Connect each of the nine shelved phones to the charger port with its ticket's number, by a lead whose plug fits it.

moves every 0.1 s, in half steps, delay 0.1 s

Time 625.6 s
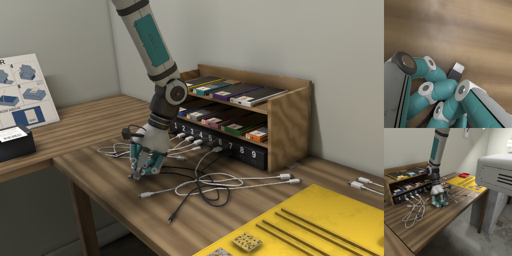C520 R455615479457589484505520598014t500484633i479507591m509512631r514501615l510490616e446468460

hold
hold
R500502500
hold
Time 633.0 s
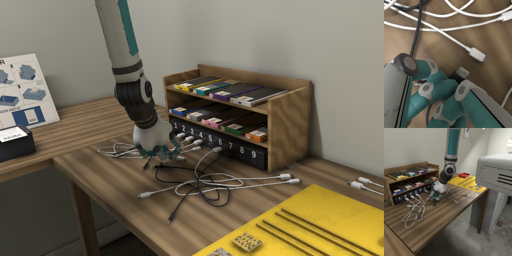C520 R475608492517589542569519430014t500486632i479507591m508515632r514501615l510490616e444453452

R521502500
hold
hold
hold
R506500510494500499500
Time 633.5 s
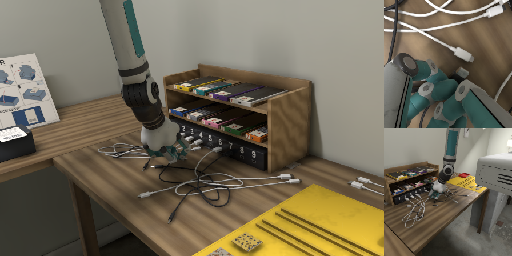C520 R477609493519589542567519428014t500486632i479507591m508515632r514501615l510491616e445454452

R513502521489498499500
R518504533485496498500
R521506537483496497500
R514508528488498498500
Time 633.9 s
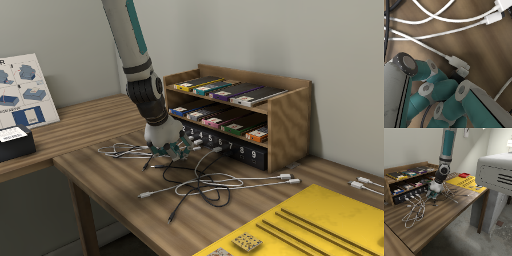C520 R480610497519592535568513428014t500486632i479507591m508514632r514501615l510491616e443455455

R507508513492500498500
R503508502
R499506497
R499502497
